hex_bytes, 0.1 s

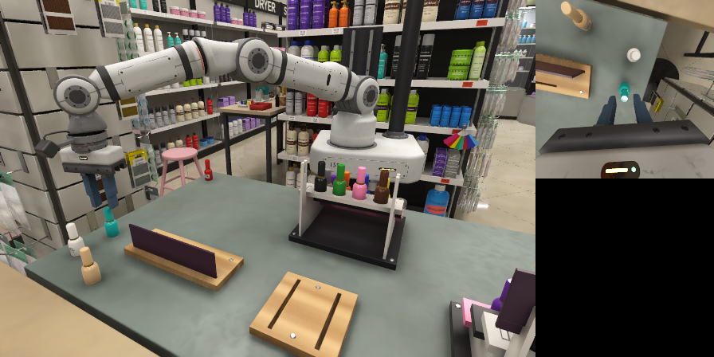R -357 281 570, 0 100 1, -98 0 19, 30. Base. Camera 366, -1 38 93, 100 1 0

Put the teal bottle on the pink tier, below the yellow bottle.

7FE7FC85A800800800C88800800800
